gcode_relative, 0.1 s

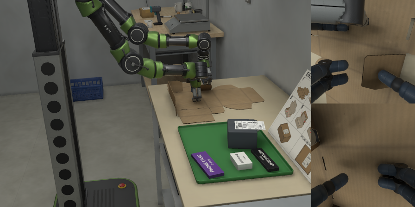R 574 23 833, 0 35 -94, 3 -94 -35, 44, tips 0 -31 130, 12 30 131, -12 30 131. L 649 66 869, 0 -47 -88, 0 88 -47, 44, tips 0 31 129, 12 -30 131, -12 -29 131. Base. Camera 210 -1882 1589, 8 92 -38, 99 -11 -5

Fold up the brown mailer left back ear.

T1 G91 G1 X-0.1 Y-0.3 Z0.1 A0.0 B0.0 C0.0 S56.9
T2 G91 G1 X0.3 Y-4.2 Z-4.7 A0.0 B0.0 C0.0 S43.0
